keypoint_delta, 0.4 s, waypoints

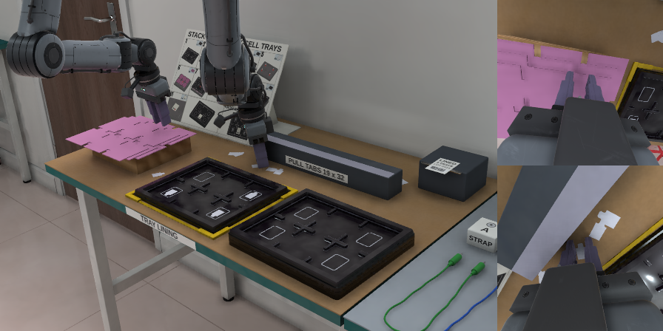R -11 718 1553, 14 99 2, 11 0 -99, 18. L -284 631 1682, 14 98 15, 71 0 -70, 24. Base. Camera 732, -3 42 90, 100 7 0

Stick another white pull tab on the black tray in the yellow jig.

R480506496535492500534492509 L500500500 B500500500
